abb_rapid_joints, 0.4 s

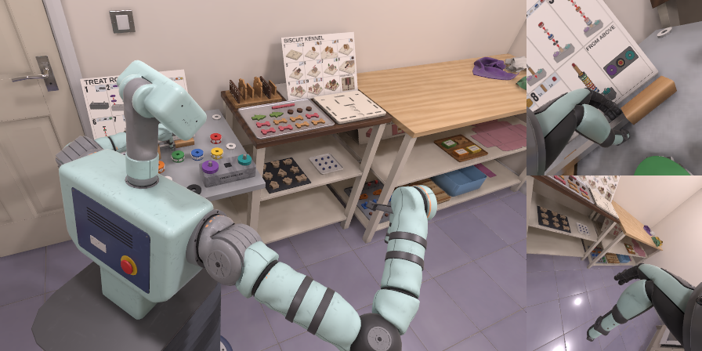R joints -10 83 41 109 110 -90 39, 430 -499 268, 0 0 -100, 100 0 0, 81, tips 13 -10 103, 18 89 104, 3 90 105. L joints 33 54 -22 86 42 -84 108, 586 459 16, 19 -3 -98, -57 -82 -9, 28, tips 13 -19 104, 20 -60 105, 5 -59 105. Torso joints 188. Base. Camera -288 -478 942, 67 35 -65, 52 -85 8
T_ROB_R: MoveAbsJ [-9.7,83.4,41.5,108.7,110.1,-89.7,39.0], vmax, fine, tool0;
T_ROB_R: g_MoveTo 80.6;
T_ROB_R: Set_thumb [12.6,-10.4,103.3];
T_ROB_R: Set_index [17.8,89.0,104.3];
T_ROB_R: Set_middle [3.4,89.6,105.3];
T_ROB_L: MoveAbsJ [32.7,54.0,-21.7,85.9,41.7,-84.5,108.2], vmax, fine, tool0;
T_ROB_L: g_MoveTo 28.0;
T_ROB_L: Set_thumb [13.0,-18.9,104.3];
T_ROB_L: Set_index [19.9,-59.7,105.2];
T_ROB_L: Set_middle [5.1,-59.4,104.7];
Set_torso [188.1];
Set_base [0.0,0.0,0.0];

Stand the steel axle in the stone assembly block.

T_ROB_R: Set_thumb [12.6,-10.3,103.3];
T_ROB_L: g_MoveTo 15.9;
T_ROB_L: Set_thumb [13.1,-25.8,104.3];
T_ROB_L: Set_index [19.9,-51.5,105.3];
T_ROB_L: Set_middle [5.1,-52.8,104.7];
